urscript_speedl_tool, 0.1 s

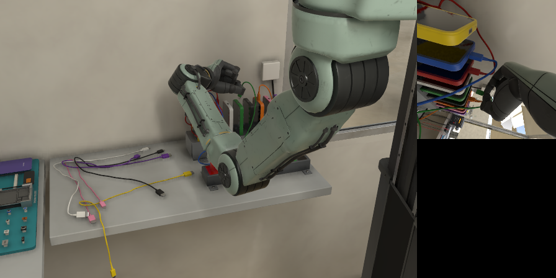R 104 557 1381, 89 38 23, -21 -11 97, 0, tips 23 47 129, 26 61 131, 8 54 75, -14 51 67. Camera 1612, 0 47 88, 100 1 0

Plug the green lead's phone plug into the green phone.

speedl(in_tool([-0.011, -0.009, -0.012, 0.30, -0.23, 0.13]), a=5)
rq_move(255)
set_thumb([0.000, 0.000, 0.000])
set_index([0.000, 0.000, 0.000])
set_middle([0.000, 0.000, 0.000])
set_ring([0.000, 0.000, 0.000])
